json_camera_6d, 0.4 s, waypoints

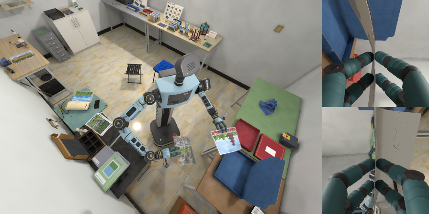R 130 330 855, 94 -4 35, -27 54 80, 0, tips 18 -7 132, 19 9 133, -19 7 133, -19 -9 132. L 586 225 1070, 32 83 -45, 5 -49 -87, 0, tips 19 6 133, 19 -9 132, -19 -10 132, -19 5 132. Base. Camera 1224, 4 -51 -86
{"right": {"position": [0.130, 0.330, 0.855], "rotation": [0.215, 0.842, -0.494, -0.275, 0.538, 0.797], "gripper": 0.000, "thumb": [0.018, -0.007, 0.132], "index": [0.019, 0.009, 0.133], "middle": [-0.019, 0.007, 0.133], "ring": [-0.019, -0.009, 0.132]}, "left": {"position": [0.586, 0.225, 1.070], "rotation": [0.946, -0.254, 0.200, 0.053, -0.489, -0.871], "gripper": 0.000, "thumb": [0.019, 0.006, 0.133], "index": [0.019, -0.009, 0.132], "middle": [-0.019, -0.010, 0.132], "ring": [-0.019, 0.005, 0.132]}, "base": [0.000, 0.000, 0.000]}

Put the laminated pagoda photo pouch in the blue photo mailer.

{"right": {"position": [0.131, 0.330, 0.856], "rotation": [0.215, 0.842, -0.494, -0.275, 0.538, 0.797], "gripper": 0.000, "thumb": [0.018, 0.022, 0.114], "index": [0.019, -0.031, 0.103], "middle": [-0.019, -0.035, 0.102], "ring": [-0.019, 0.031, 0.103]}, "left": {"position": [0.587, 0.225, 1.070], "rotation": [0.946, -0.253, 0.200, 0.053, -0.489, -0.871], "gripper": 0.000, "thumb": [0.019, -0.022, 0.114], "index": [0.019, 0.028, 0.105], "middle": [-0.019, 0.029, 0.105], "ring": [-0.019, -0.030, 0.104]}, "base": [0.014, 0.002, 0.021]}
